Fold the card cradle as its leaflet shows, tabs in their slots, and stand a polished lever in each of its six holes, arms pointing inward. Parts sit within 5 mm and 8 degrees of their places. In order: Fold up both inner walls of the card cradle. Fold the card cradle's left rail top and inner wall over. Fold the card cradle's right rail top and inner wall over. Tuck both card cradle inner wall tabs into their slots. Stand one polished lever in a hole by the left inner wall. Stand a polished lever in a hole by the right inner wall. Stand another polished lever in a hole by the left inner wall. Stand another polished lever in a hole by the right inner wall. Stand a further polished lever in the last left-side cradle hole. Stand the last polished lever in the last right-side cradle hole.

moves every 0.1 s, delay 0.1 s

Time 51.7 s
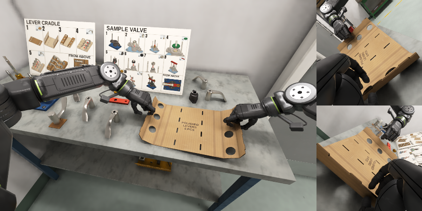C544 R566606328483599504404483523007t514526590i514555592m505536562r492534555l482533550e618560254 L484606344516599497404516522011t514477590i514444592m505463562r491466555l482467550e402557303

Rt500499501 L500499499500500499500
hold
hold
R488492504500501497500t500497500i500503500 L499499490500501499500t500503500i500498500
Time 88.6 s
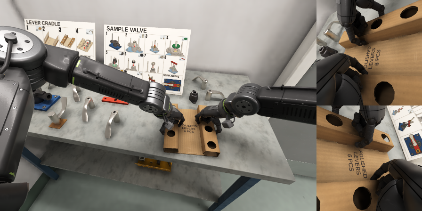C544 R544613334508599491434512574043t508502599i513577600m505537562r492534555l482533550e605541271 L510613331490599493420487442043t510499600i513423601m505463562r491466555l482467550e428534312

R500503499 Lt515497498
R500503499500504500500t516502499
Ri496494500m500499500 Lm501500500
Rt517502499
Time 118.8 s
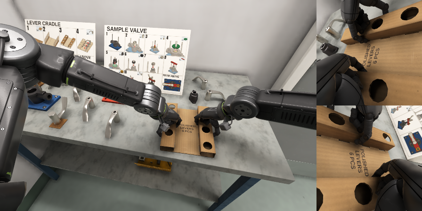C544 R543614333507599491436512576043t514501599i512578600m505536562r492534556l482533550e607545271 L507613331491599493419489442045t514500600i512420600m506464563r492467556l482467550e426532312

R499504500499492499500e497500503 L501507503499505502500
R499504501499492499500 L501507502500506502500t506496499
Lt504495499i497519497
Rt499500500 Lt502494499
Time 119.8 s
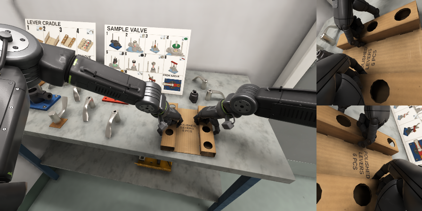C544 R543613334509599492429512569041t512501600i511574600m505536560r492534556l482533550e606545272 L508613332490599495414489450044t515501600i511426600m505464561r492467556l482467550e427533312

R500503500499492499500i501495500m500502504 L501505502499510502500t498491499i498513498
R499502501499490499500 L501504503498514502500t498493499
R499502501499490500500i501496500 L502502502498515501500t498494499i498512499
R500501501499491500500i501498499 L502501502499513501500i498510499
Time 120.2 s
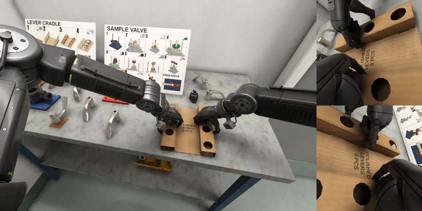C544 R542613334509599493424512564040t513501600i512573601m505537563r492534556l482533550e606546272 L508613332489599496410488458038t513496600i511427600m505464562r492467556l482467550e427533312

R500499501499492499500i501500499 L502500501499510501500t498497499i498508499m500497504
R500498500i501502500 L501499500t499498499i498506499
R500497500i500503500 L500498499t498499499i498504499
Ri500504500 L500498499t498500500i498503500
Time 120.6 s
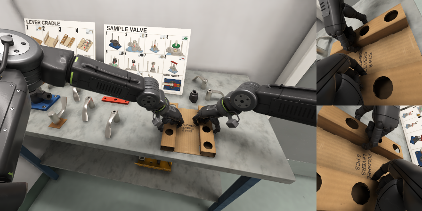C544 R542613334510599493419512557041t513501600i513572600m505538564r492534556l482533550e606547272 L509613332488599496406488469036t511495599i511430600m505462565r492467556l482467550e426535312

R500498499500499500500i500504500m500499499 L500498498500501501500t499501500i498501500
Rm500499498 Lt500501500i498500500
Lt500501500i498499500m500502498
Lt500501500i499498500m500502497
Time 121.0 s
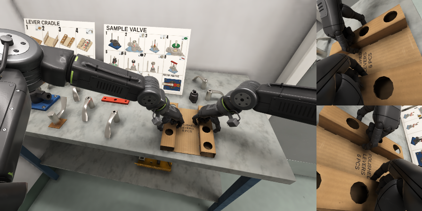C544 R542613333511599493418513556043t513501600i513577600m505537564r492534556l482533550e605546272 L508613332487599496405487470038t510496599i511429600m505461566r492467556l482467550e426534312

Lt501502501i500496500
R499499499t500498502i500503503 Lt502503502i501493502
R499498499t500493505i500508505 L500498499t502508505i501488504
R499496499t502490504i500510503 L500496499t504511504i502488503
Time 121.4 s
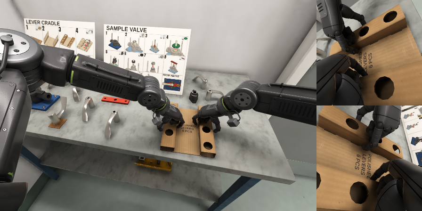C544 R542613333511599493418513556044t513501600i513578601m505537563r492534556l482533550e605546272 L508613332487599496405487470042t511498600i511424601m505463563r492467556l482467550e426534312

R499495499t500492500i500507500 L499495499t502508502i501492501
R499494498 L499495499t500505499
R500494498 L499495499i500499500
R500495499 L500495499
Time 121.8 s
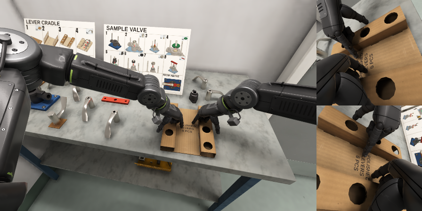C544 R542611333511599493418513556060t513491603i513589604m505537563r492534556l482533550e605546272 L508611332487599496405487470059t514509604i513411604m505463563r492467556l482467550e426534311

L500496499
hold
R499499499
hold
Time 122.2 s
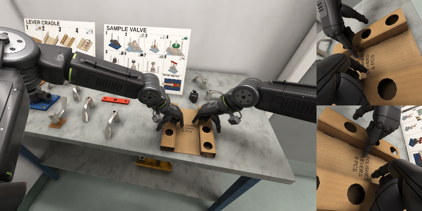C544 R542610333510599493418513556060t513490603i513589604m505537563r492534556l482533550e606546271 L509610332487599496405487470061t513511603i513411604m505463563r492467556l482467550e425533311

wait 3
R500498499 L499498499
R501491498500501500500 L499491499500499500500
R502482497500502500500 L498482499500498499500
R505474496503505503500e508489489 L494473499501496496500
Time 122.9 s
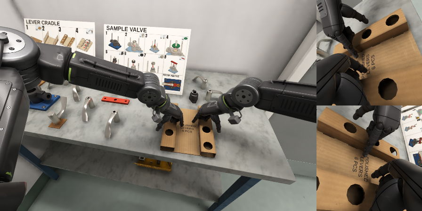C544 R542609333510599493418513556060t513490603i513589604m505537563r492534556l482533550e606545271 L508610332487599496405487470061t513511603i513411604m505463563r492467556l482467550e425533311

R510468495505508506500e514489481 L489468499503493493500
R515464494508511509500e520490472 L483464499505490489500
R517463493509512511500 L481464499505488487500
R513473494507509509500 L485473499504491490500
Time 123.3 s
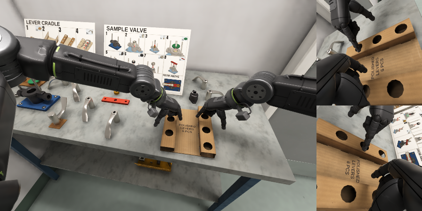C544 R545601332505600497423506563060t513490603i513589604m505537563r492534556l482533550e610542265 L506601332494600498407494464061t513511603i513411604m505463563r492467556l482467550e419530307

R507484496 L492484498502495494500
R503494499 L497494499
L499498500500499499500
R500499500500501500500
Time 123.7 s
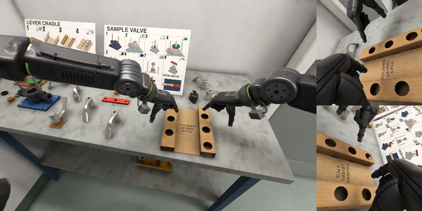C544 R548594332497600503428496569060t513490603i513589604m505537563r492534556l482533550e614542259 L503594333503600502410503457061t513511603i513411604m505463563r492467556l482467550e411528304

hold
R499499498
hold
L500500499
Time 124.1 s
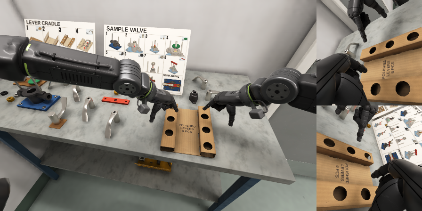C544 R548594332497600503428496569060t513490603i513589604m505537563r492534556l482533550e614541259 L502594333503600502410504456061t513511603i513411604m505463563r492467556l482467550e411528303

hold
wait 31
Li501500500m500500504
Li504500500m499496520
Li506499500m499476536
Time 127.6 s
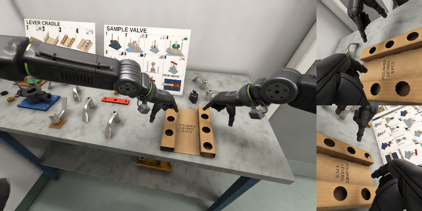C544 R548594332497600503428496569060t513490603i513589604m505537563r492534556l482533550e614541259 L503594333503600501410503456060t513511603i513412604m505463566r492467556l482467550e411528303

Li506498500m500457536
Lm501457521
Lm501470504
Lm501486499
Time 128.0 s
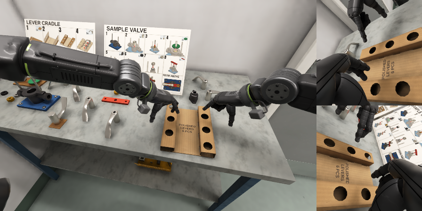C544 R548594332497600503428496569060t513490603i513589604m505537563r492534556l482533550e614541259 L503594333503600501410503456081t513511603i520411604m505420607r492467556l482467550e411528303

hold
hold
Lm500499500
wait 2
Ri501500500m500499502
Ri503500500m499502515
Ri505500500m499518534
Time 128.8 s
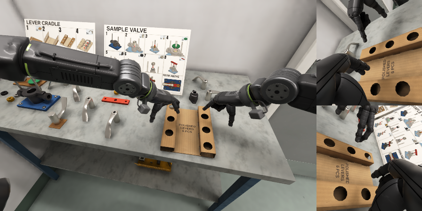C544 R548594332497600503428496569060t513490603i513589604m505537563r492534556l482533550e614541259 L503594333503600501410503456081t513511603i520411604m506410605r492467556l482467550e411528303

Ri506500500m500538536
Rm501545525
Rm501533508
Rm501519501
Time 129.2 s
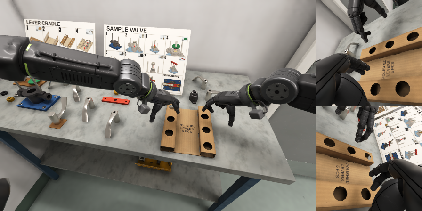C544 R548594332497600503428496569077t513490603i519589604m505571604r492534556l482533550e614541259 L503594333503600501410503456081t513511603i520411604m505410605r492467556l482467550e411528303

hold
hold
hold
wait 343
R517488494501504501500t500503501i500498501m500499500 L479495508499501501500t500496501i500503501m500501500
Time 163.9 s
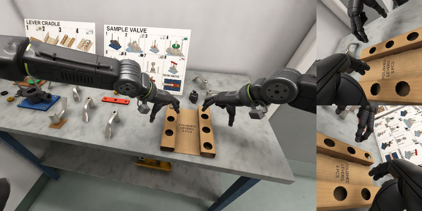C544 R548594332497600503428496569080t513490603i520589604m506590605r492534556l482533550e614541259 L503594333503600501410503456081t513511603i520411604m505410605r492467556l482467550e411528303

R535477488502508502500t500512502i500489502m500493500 L459490517498502501500t500488501i500509501m500507500
R550469483503511502500t500516501i500484501m500488500 L443486523497502501500t500484501i500514501m500512500e459515478
R556468481503512502500t500513500m500488500 L437486524497503501500t499486500i500512500m500512500e461517477
R559471480503513503500t500510500i500490500m500488500 L435488526497503501500t499493500i500510500m500512500e466517478
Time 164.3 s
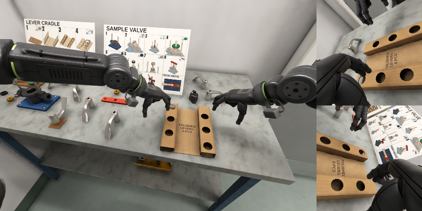C544 R556589329496600505433494574067t513500605i520578606m505583605r492534556l482533550e619542250 L493592337502600500410502457068t513500604i520421606m505417605r492467556l482467550e403531299

R561475480503514503500i500495500m500489500 L434491527496503502500t500494500i500504500m500511500
R563479480504514503500t500504500i500496500m500495500 L434494528496503502500i500504500m500505500
R561483480504514502500t500503500i500500499m500500499 L433496528496503502500t500498500i500500499m499500500
R545489485t500509499i500497500m500498499r500500499l500500499 L433499527496503502500t500489499i500505499m500504499r500500499
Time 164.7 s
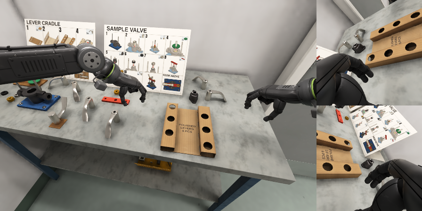C544 R576580323493599510445488583046t513510605i520569605m505569605r492534556l482533550e624545234 L472588346501600496408499460048t513491604i520429606m505431605r492467556l482467550e393537293

R526495490t499500500i500499500m500498500r500501500 L432502527496503502500t500499500i500502500m500502500r500499500e491511493
R510498496500502500500t500498500r500501500 L432506527497503502500t501491499i500506500m500505499r500500499e495509497
Rr500500501 L433509528497503502500t500504500i500500501m500500501r499500500e499508501
Rl500500501 L434512527497503502500i500499500m500499500r499500500e503509506
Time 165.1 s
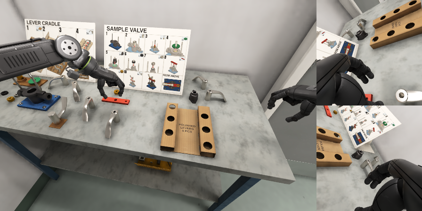C544 R587577320493599513452486587042t512513604i520567605m505568605r492534555l482533550e626548226 L451589355500600492407496463039t513485604i520434605m505433605r492466555l482467550e389541290

L438512525497502502500r500500501e507508510
L455509518498502502500e508505510
Rr500500499 L474505510
hold
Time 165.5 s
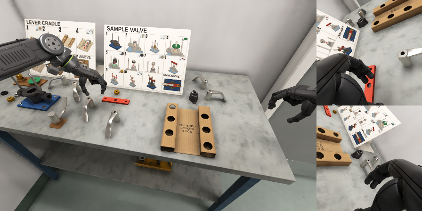C544 R587578320493599512452486587043t513511604i520567605m505568605r492534556l482533550e626548225 L431592363498599488406494466043t513488604i520433605m505432605r492466556l482467550e390544291

L497500500
hold
hold
hold
hold
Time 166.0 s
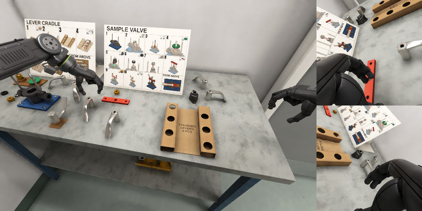C544 R587578320493599512452486587043t513511604i520567605m505568605r492534555l482533550e626548225 L429593364497599488406493466043t513489604i520433605m505432605r492466556l482467550e390544292

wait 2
B502503500
L500499499 B507512500
B514524500
B521536500
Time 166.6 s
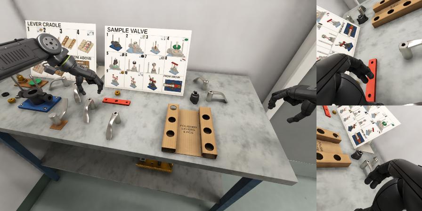C544 R587578320493599513452485587043t513511604i520567605m505568605r492534555l482533550e625548226 L428592365496599488406493466043t513489604i520433605m505432605r492466556l482467550e390544293

B526544501
B529549501
B529549500
B527546500
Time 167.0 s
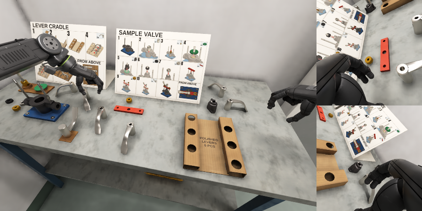C544 R587578320493599512452486587043t513511604i520567605m505568605r492534555l482533550e629547223 L429593364497599488406493466043t513489604i520433605m505432605r492466556l482467550e393544290

L502497497 B523539501
B517530500
B510518500
hold
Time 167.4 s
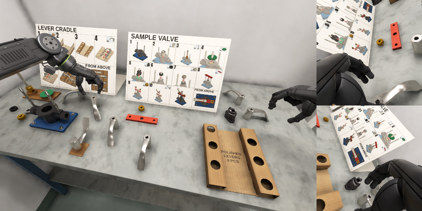C544 R588577319494599512452486587043t513511604i520567605m505568605r492534555l482533550e628548223 L429593364497599488406493466043t513489604i520433605m505432605r492466556l482467550e392544290

hold
hold
hold
hold
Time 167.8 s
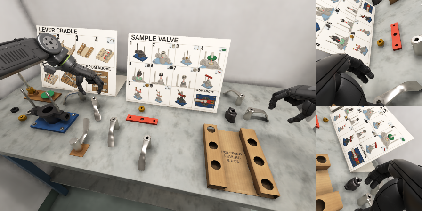C544 R587578320493599513452486587043t513511604i520567605m505568605r492534555l482533550e625548226 L429592364497599488406493466043t513489604i520433605m505432605r492466556l482467550e389544293

hold
hold
hold
hold
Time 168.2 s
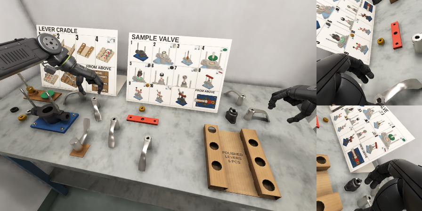C544 R587578320493599512452486587043t513511604i520567605m505568605r492534555l482533550e626548225 L429593364497599488406493466043t513489604i520433605m505432605r492466556l482467550e390544292

hold
hold
L500513497t500495500i500504500m500504500
L500526495500499500500i500505500
L500534495t500495500i500505500m500504500
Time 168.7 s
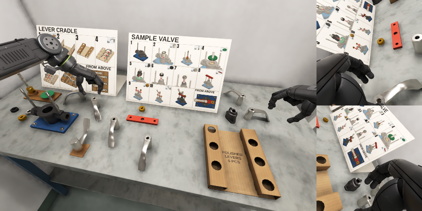C544 R587578320493599512452486587043t513511604i520567605m505568605r492534555l482533550e626548225 L429594364497599488406493466042t513488604i520434605m505433605r492466556l482467550e390544292

L499533496t500496500i500505500m500504500
L499523498i500504500m500504500
Lt500497500i500504500m500504500
L500505499t500497500i500504500m500504500
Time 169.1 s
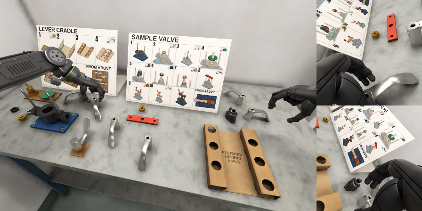C544 R587578320493599512452486587043t513511604i520567605m505568605r492534555l482533550e626548225 L429604363497599488406493466030t513482604i520440605m505439605r492466556l482467550e390548292

Lt500497500i500504500m500504500
Lt500497500i500504500m500504500
Lt500497500i500504500m500504500
L500499499t500497500i500504500m500504500
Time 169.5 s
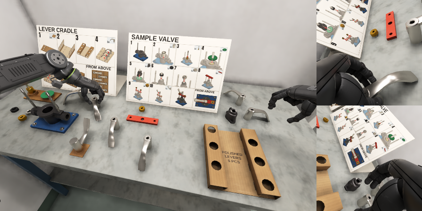C544 R587578320493599512452486587043t513511604i520567605m505568605r492534555l482533550e626548225 L429605363497599488406493466022t513479604i520445605m505444605r492466556l482467550e390549292

Lt500496500i500505500m500504500
Lt500501500i500505500m500499500
Lt500497499i500501499m500501499r500500499
Lt500492498i499502499m500503499r500500498l501500498
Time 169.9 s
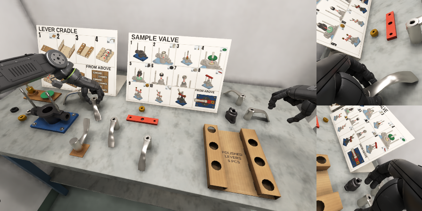C544 R587578320493599512452486587043t513511604i520567605m505568605r492534555l482533550e626548225 L429605363497599488406493466018t513478605i520449606m505446605r492466556l482467550e389549292

Lt501493498i499501499r500500497
Lt501495499l501500498
Li500502499r500500498l500500498
L500498499i500503499r500500498
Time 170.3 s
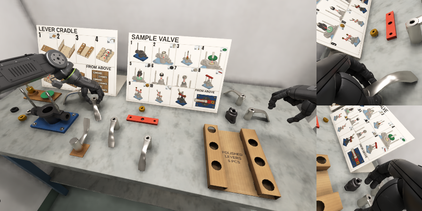C544 R587578320493599512452486587043t513511604i520567605m505568605r492534555l482533550e626548225 L429605363497599488406493466017t513476604i520448605m505446605r492466553l483467547e390549292

L500495499t500495499l500499499
L500489499r500499498l500499499
L502476498
L505462497e501485499
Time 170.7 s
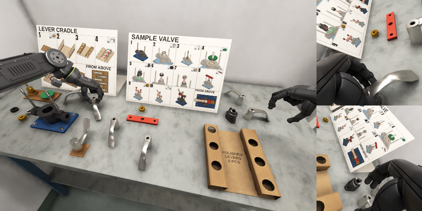C544 R587578320493599512452486587043t513511604i520567605m505568605r492534555l482533550e626548225 L429604363497599488406493466017t513477604i520448605m505447605r492466551l482466546e390548292

L513453495500499500500t501493499i499504499m500503499r500499499l500500499e501481497
L522452492500497500500e501481497
L537460488500491500500r500499498l500499499e500483496
L551470484500486500500e501484497
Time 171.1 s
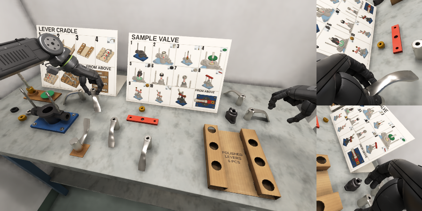C544 R587578320493599512452486587043t513511604i520567605m505568605r492534555l482533550e626548225 L433590362497599488407493464016t513476604i520448605m506447605r492465550l482466545e389544291

L561481481500483499500e503485499
L566489480500482499500e507484503
L569494479500482499500e512482507
L569498478500483499500e518480512
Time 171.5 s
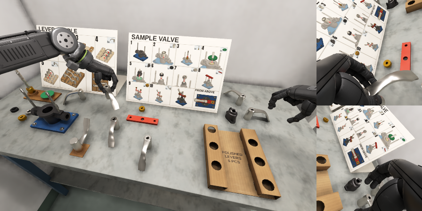C544 R587578320493599512452486587043t513511604i520567605m505568605r492534555l482533550e626548225 L452585357499599488415492447016t513476605i520448605m506447605r492464548l482465544e390538290

L570499478500483499500e524477515
L570499478500483499500e531474518
L570499478500483499500e538470519
L569499478500483499500e545468520
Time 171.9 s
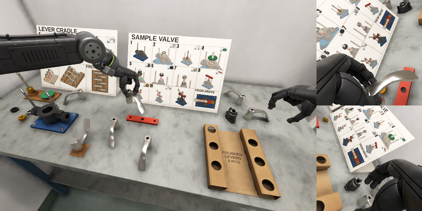C544 R587578320493599512452486587043t513511604i520567605m505568605r492534555l482533550e626548225 L475584350501599487427492432016t513476605i520448605m506447605r492464548l482465544e396531294

L569499478500483499500e552467519
L569499479501483499500
L569499479501483499500
L569498478501483499500
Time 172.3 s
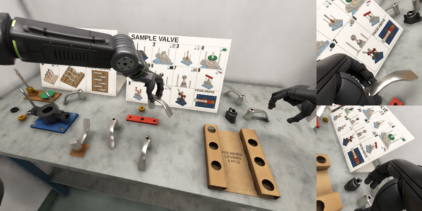C544 R587578320493599512452486587043t513511604i520567605m505568605r492534555l482533550e626548225 L497584344504599488441492419016t513476605i520448605m506447605r492464548l482465544e412521300

L569498478500482499500e572478510
L569499478500482499500e576482506
L569499479500482499500
L569499479501483499500e573502504
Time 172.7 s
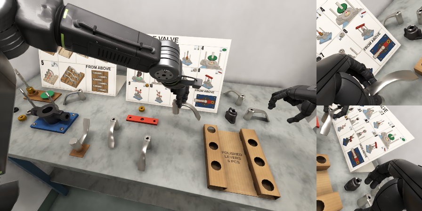C544 R587578320493599512452486587043t513511604i520567605m505568605r492534555l482533550e626548225 L519584337506599489458492409016t513476605i520448605m506447605r492464548l482465544e434513304

L568499479501483499500
L566500479501483499500
L555508481500486499500
L542517485500489499500e548524501
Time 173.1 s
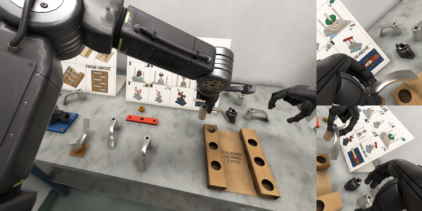C544 R587578320493599512452486587043t513511604i520567605m505568605r492534555l482533550e625548225 L541585331508599491476493403016t513476605i520448605m506447605r492464548l482465544e458513304

L525526490e529532509
L511529495e514534513
L503522498e506524510
Le503514506
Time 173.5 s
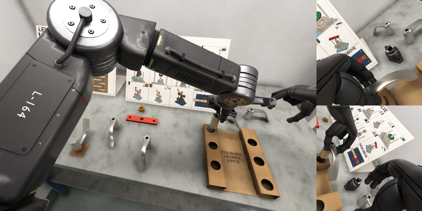C544 R587578320493599512452486587043t513511604i520567605m505568605r492534555l482533550e625548225 L550593328509599491483492402016t513476605i520448605m506447605r492464548l482465544e469522306

hold
hold
hold
hold
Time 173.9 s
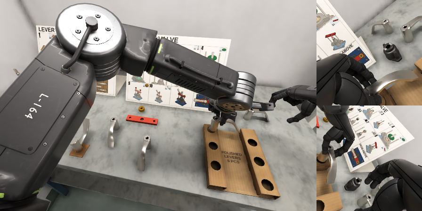C544 R587578320493599512452486587043t513511604i520567605m505568605r492534555l482533550e625548225 L550595328509599491483493402016t513476605i520448605m506447605r492464548l482465544e470525307

hold
L498499499
L498500499502501501500
L498502499504502504500e504509502
L498504500505503505500e505514504
L499507499504502504500e503518506
